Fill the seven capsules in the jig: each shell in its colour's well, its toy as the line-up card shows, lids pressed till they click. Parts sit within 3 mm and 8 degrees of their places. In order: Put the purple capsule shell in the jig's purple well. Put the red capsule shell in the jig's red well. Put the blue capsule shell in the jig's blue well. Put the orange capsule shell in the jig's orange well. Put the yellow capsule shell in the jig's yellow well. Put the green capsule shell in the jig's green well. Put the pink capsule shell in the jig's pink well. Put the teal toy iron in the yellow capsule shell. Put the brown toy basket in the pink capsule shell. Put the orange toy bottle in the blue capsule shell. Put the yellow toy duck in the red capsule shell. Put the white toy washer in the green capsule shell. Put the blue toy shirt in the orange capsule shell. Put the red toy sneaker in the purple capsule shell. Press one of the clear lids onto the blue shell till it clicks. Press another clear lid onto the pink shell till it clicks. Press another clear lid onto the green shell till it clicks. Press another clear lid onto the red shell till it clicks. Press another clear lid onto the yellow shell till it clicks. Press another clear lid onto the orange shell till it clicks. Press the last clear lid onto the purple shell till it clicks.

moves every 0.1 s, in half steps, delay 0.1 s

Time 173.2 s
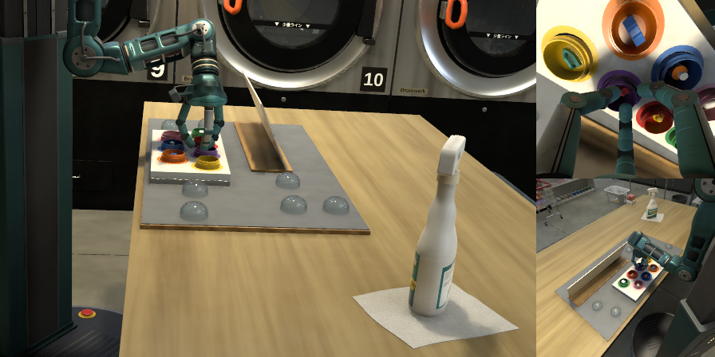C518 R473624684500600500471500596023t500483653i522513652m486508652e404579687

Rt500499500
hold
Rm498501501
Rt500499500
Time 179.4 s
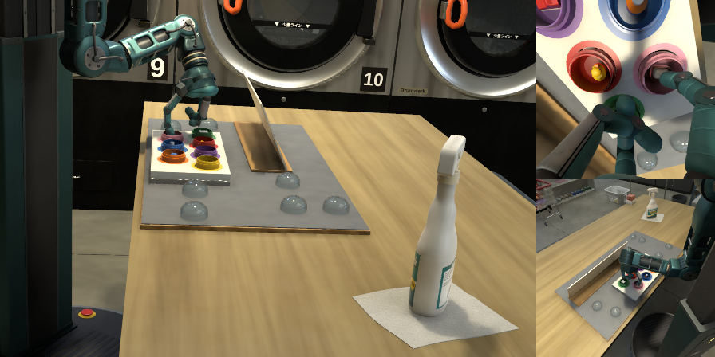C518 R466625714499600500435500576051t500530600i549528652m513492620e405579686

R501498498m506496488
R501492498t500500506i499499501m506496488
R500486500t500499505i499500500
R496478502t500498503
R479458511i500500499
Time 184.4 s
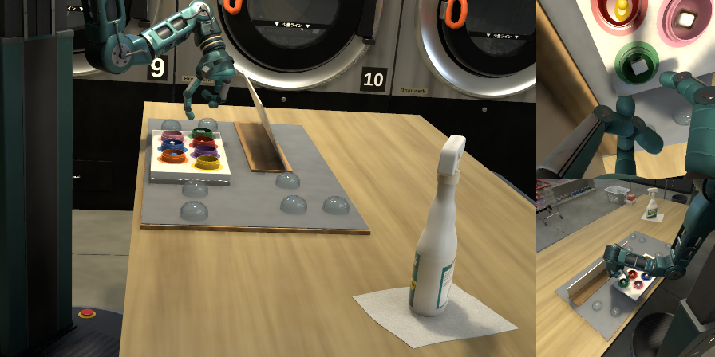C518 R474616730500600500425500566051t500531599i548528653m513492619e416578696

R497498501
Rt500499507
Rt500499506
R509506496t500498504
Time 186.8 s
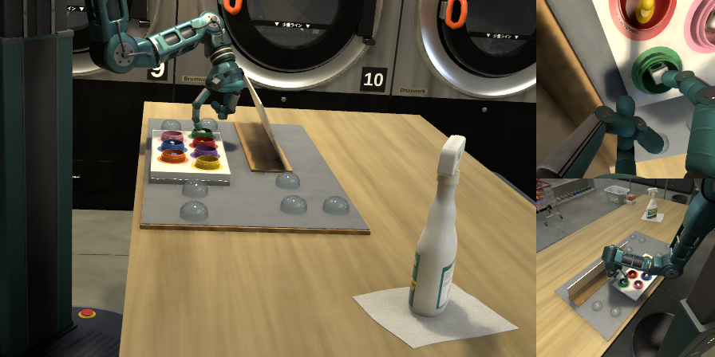C518 R481623727499600500425499566053t500532600i550529652m513492619e419578697

R502494501i491495501
R500496500i497498500
R489488503t500498505i503502499
R469476509i505503499
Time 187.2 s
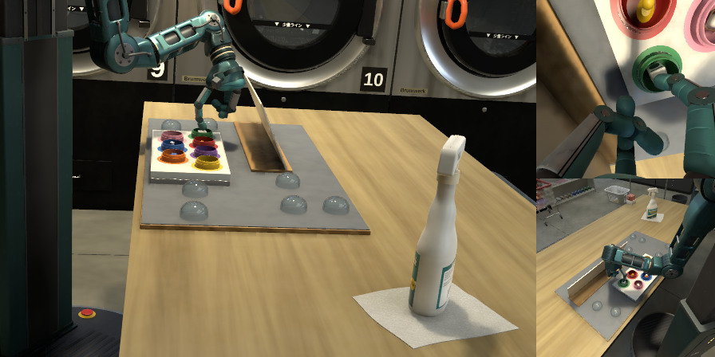C518 R481622728500600500425500566047t500530598i542525653m514492619e419578697

R454468515t500499506i505503499
R451464515t500499507
R462472513
R483488506t500498507
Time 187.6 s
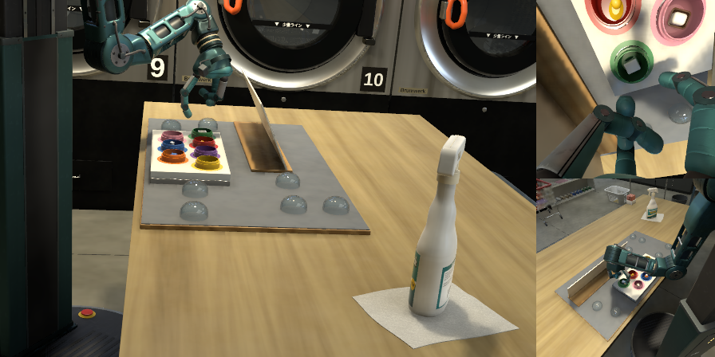C518 R472615731500600500425500566052t500531600i548528652m514492618e416578696

hold
R500500500t500497504
hold
R505498491
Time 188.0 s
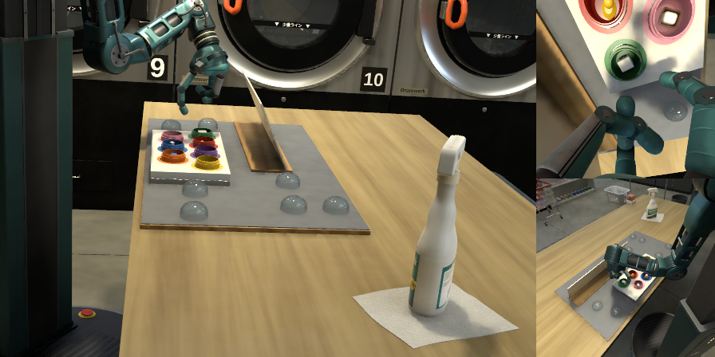C518 R471615731500600500425500566051t500531599i548528652m513492619e415578696

R513496478500498500500t500498505
R524496459
R537500441500498500500t500499506
R544504430500498500500t500499507
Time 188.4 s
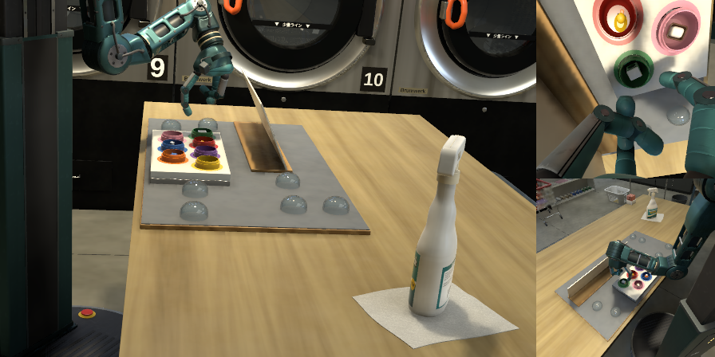C518 R475614725500600500424500565051t500530598i548528652m514492618e415578695

R545508429500496500500t500499507m506497488
R538508439t500499507
R529506455498498499500
R517502471t500497504
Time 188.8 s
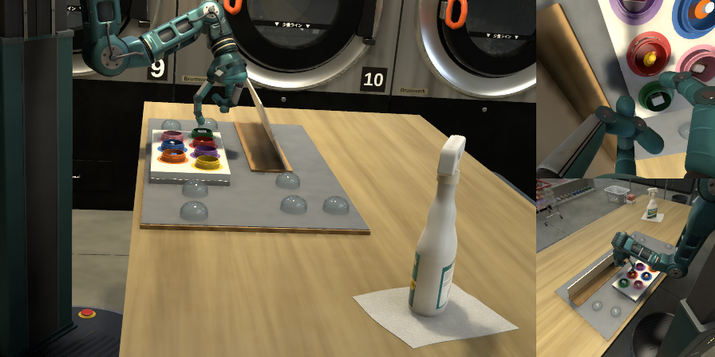C518 R484615711499600501423499564052t500532600i548528652m513492619e415578692

R507500488
hold
hold
R504524514
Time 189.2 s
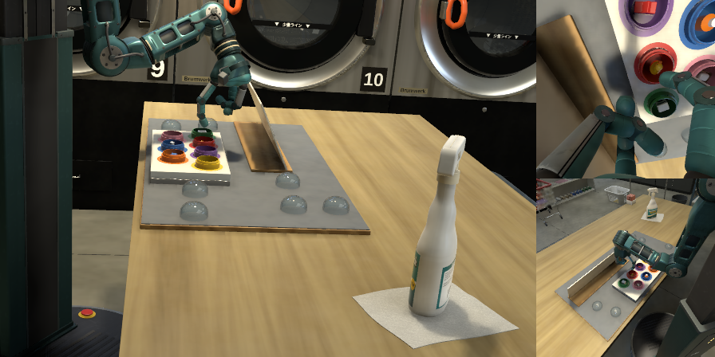C518 R485616708500600500423500563051t500530598i548528652m514492618e415578692

R507546523t500499506
R503546518t500499507
R500532507t500499507
R500520500t500498507
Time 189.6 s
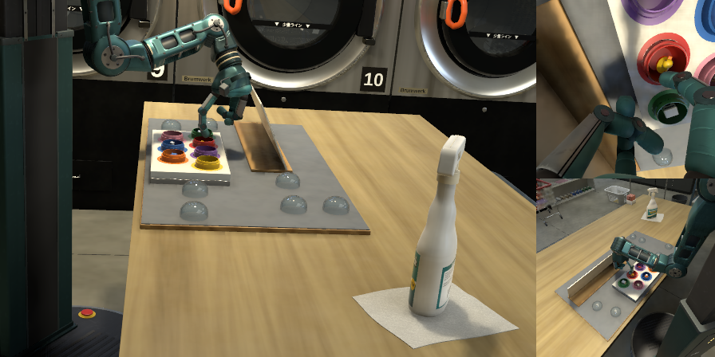C518 R486623711499600500423500563052t500531599i548528652m514492618e416578692

R501512498
R498508499t500497505
Rt500497504
R500500500
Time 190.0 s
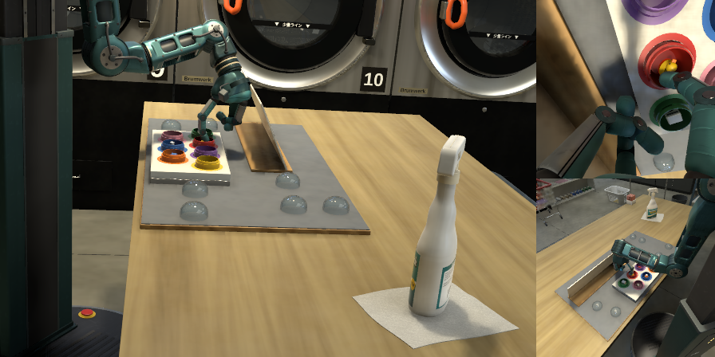C518 R486626711500600500423500563052t500531598i548528652m514492619e415578692

hold
Rt500498506
Rt500499507
hold
R501502498t500499507
R501506498t500498507
R500506500t500498507
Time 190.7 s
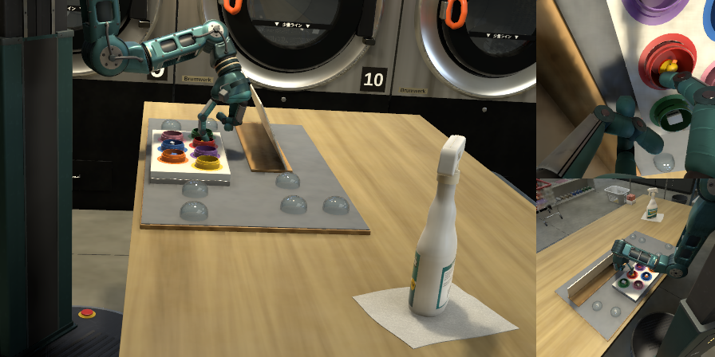C518 R486626711500600500423500563052t500531599i548528652m514492618e415578692

R501504498t500497505
R502502497t500497504
R500502496
R500500496
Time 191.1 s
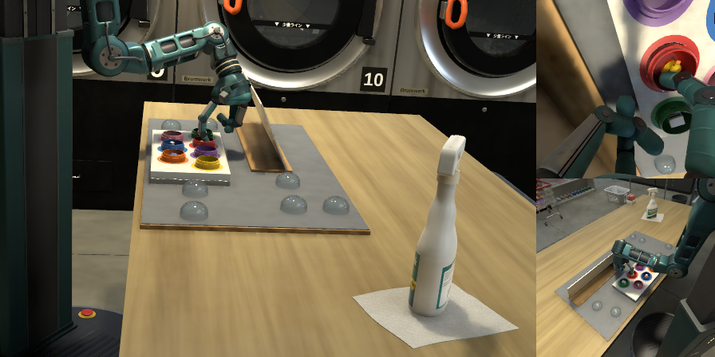C518 R486627711500600500423500563052t500531598i548528652m514492619e415578692

R502500497t500498506
R502500497t500499507
R502500497
Rt500499507
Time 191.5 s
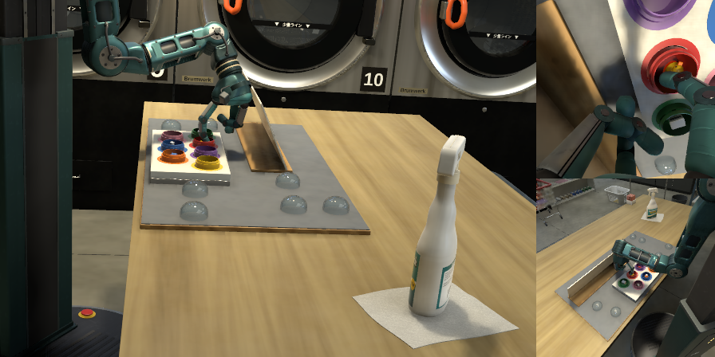C518 R487627710500600500423500563052t500531599i548528652m514492618e415578691

Rt500498507
hold
Rt500497505
R500498500t500497504
R502492501
R502486501
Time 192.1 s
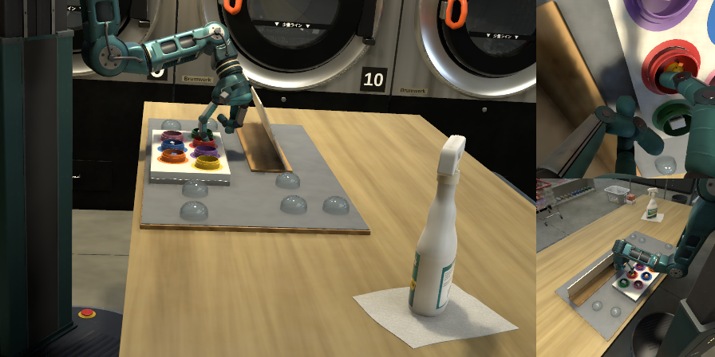C518 R487627710500600500423500563052t500531598i548528652m514492618e415578691

R500482500t500498506
R497482501500496500500t500498507
R494482503500488500500t500499507
R488486509500480500500t500499508
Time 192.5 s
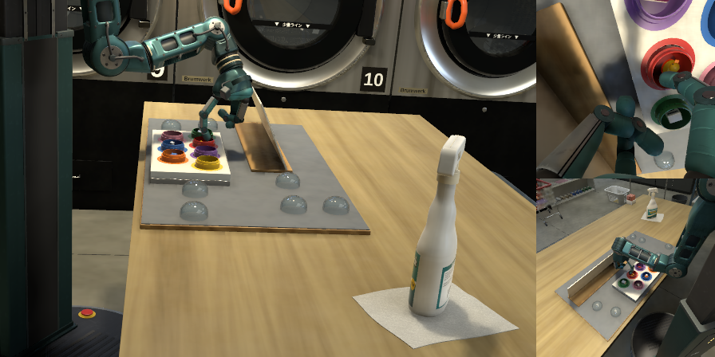C518 R487624710500600500422500563052t500531598i548528652m514492618e415578692

R479492511500472500500
R475496511500468500500
R473500510500468500500t500497505
R478504510501472498500t500497504
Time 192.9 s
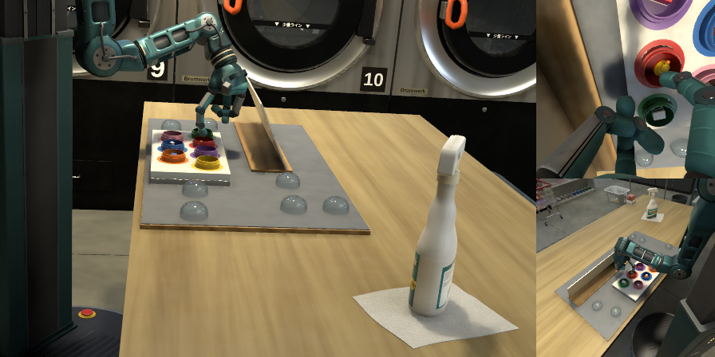C518 R484622712500600500413500549052t500532599i548528652m514492619e411579690

R487510506500482500500
R494508503502492501500
R497504501t500498506
R500502500500500500500t500498507
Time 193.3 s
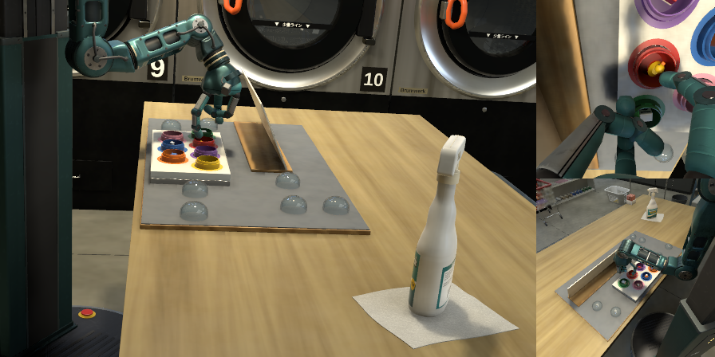C518 R480623714500600500406500533052t500531598i548528652m514492618e407579687

R500500500
Rt500498507
R500502500t500499508
R499506497t500498507
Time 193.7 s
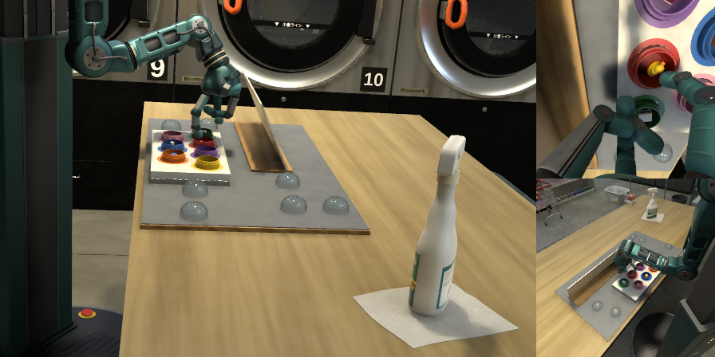C518 R480623714500600500406500533052t500531599i548528652m514492618e407579687

R499506497t500497505
R499504497
R500504500
R500504500
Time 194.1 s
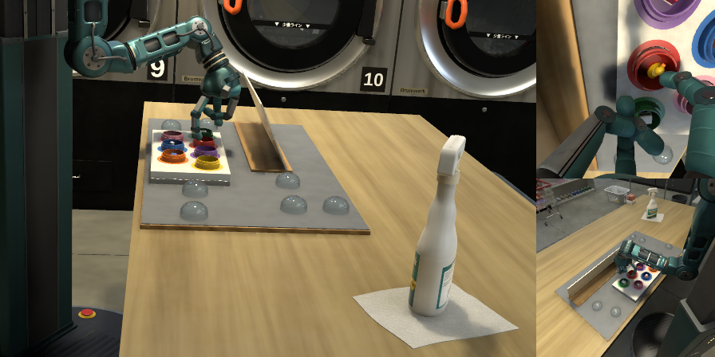C518 R479624713500600500406500533052t500531598i548528652m514492618e406579687

Rt500498506
R501502498t500498507
hold
R504500498t500499508
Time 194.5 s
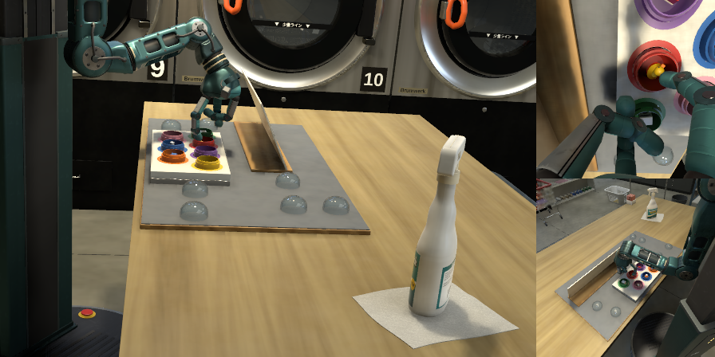C518 R480625713500600500406500533052t500531598i548528652m514492618e406579687

hold
R503500499
R503500499t500497505
hold
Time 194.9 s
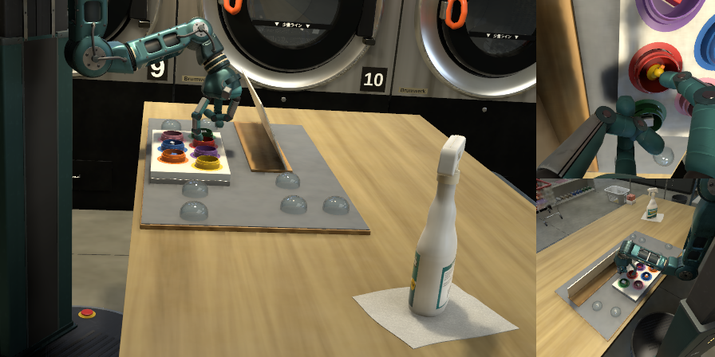C518 R480625713500600500406500533052t500532599i548528652m514492619e407579687

hold
hold
hold
Rt500498507
R501500498
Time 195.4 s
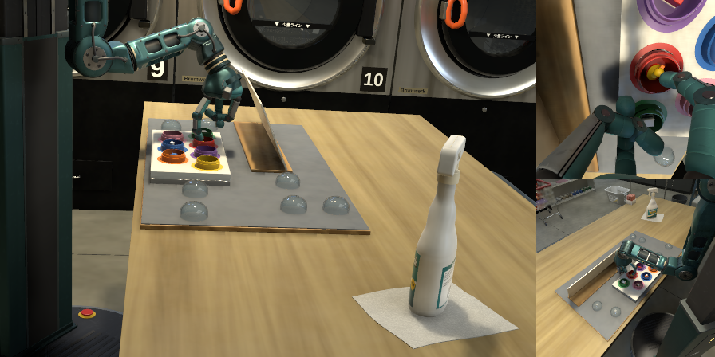C518 R480625713500600500406500533052t500531598i548528652m514492618e407579687

Rt500498507
Rt500498508
R500496500t500498507
R500490500t500497505
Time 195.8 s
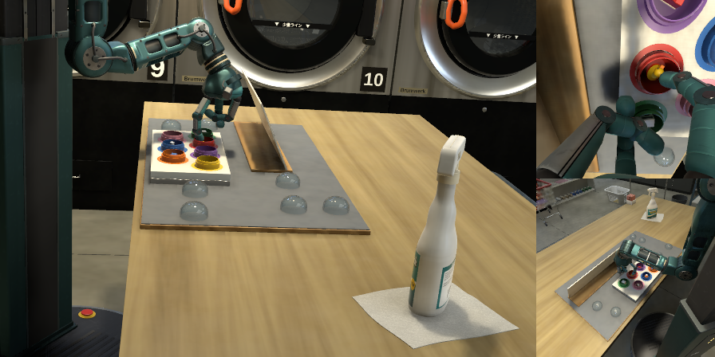C518 R480625712500600500406500533052t500531599i548528652m514492618e407579687

R500488500
R497486498
R481478496t500498506
R464470495
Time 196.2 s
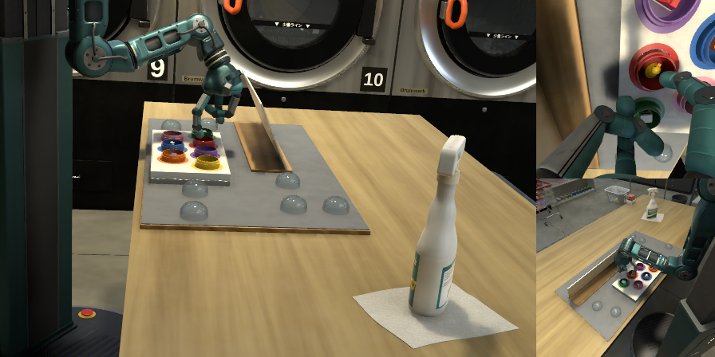C518 R480622712500600500406500533052t500531597i548528652m514492618e407579687

R453466493t500498507
R455466494t500498507
R473480495t500498508
R491494499
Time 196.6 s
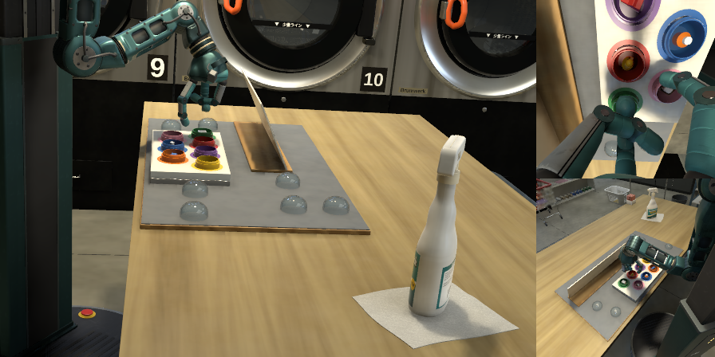C518 R472616711500600500406500533052t500531598i548528652m514492618e401578684

hold
R502500501t500497505
R502500497
R509500477500502500500
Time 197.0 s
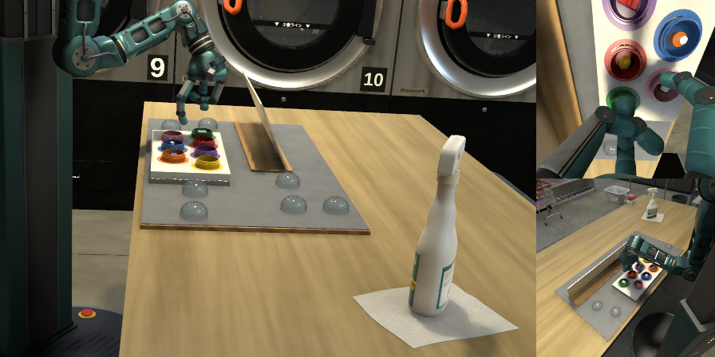C518 R471615711500600500406500533052t500531598i548528652m514492618e401578684

R521500457500506500500
R534502432500512500500
R541506415500516500500t500498507
R545506408500516500500
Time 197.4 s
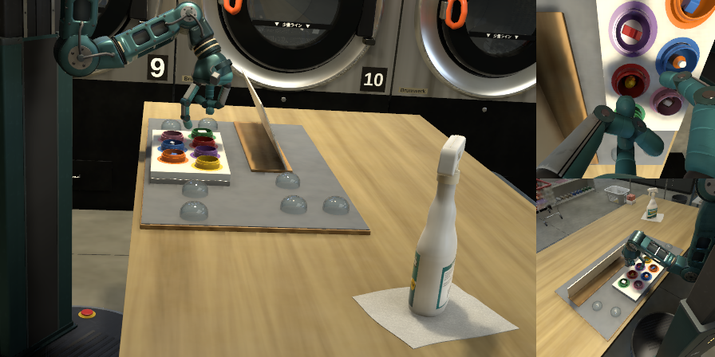C518 R475615702500600500407500538052t500531597i548528652m514492618e401578685

R546504406498516499500t500499508
R546502406498516499500t500499508
R541502411498516499500
R535500425498512499500t500497505
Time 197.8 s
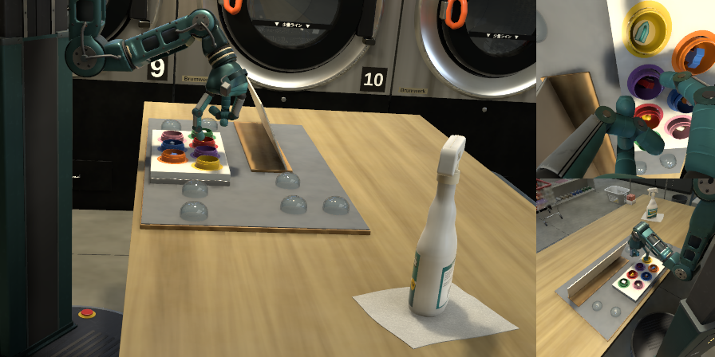C518 R485616680499600501413499550052t500532599i548528652m514492618e406579688

R525498445498508499500
R515496471498506499500
hold
hold
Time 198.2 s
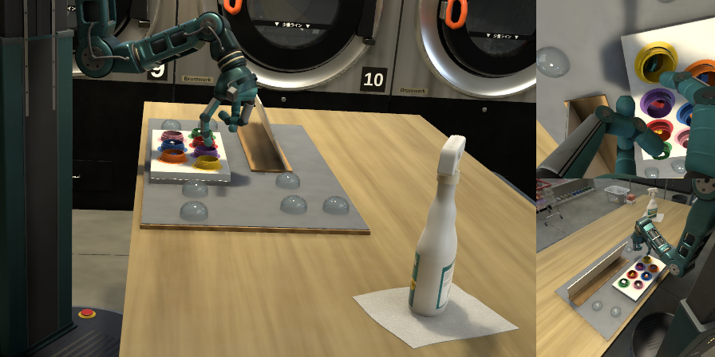C518 R490616670500600500416500555052t500531598i548528652m514492618e413579687

Rt500498507
R500504500
R509526496t500498508
R516546493t500498508
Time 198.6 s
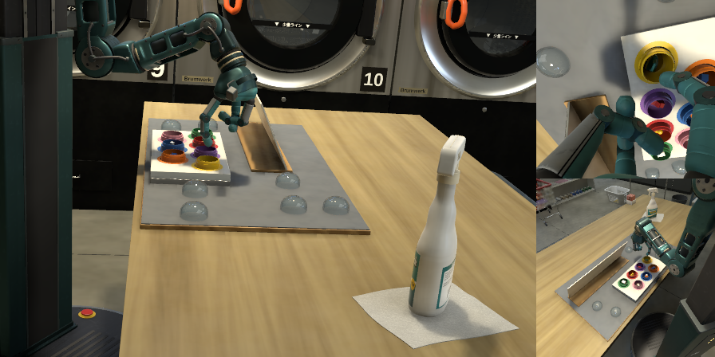C518 R490616670500600500416500555052t500531599i548528652m514492617e413579687

R512544495
R504530500t500497505
R499514502
hold
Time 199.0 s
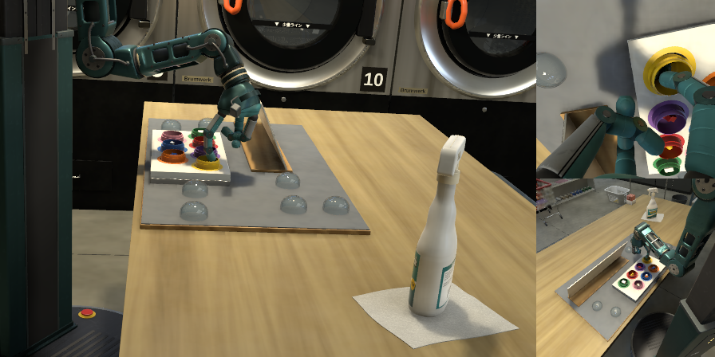C518 R492625669500600500416500555052t500531598i548528652m514492618e413579687

R500500500
hold
Rt500498507
R501502498
R501504498t500498508
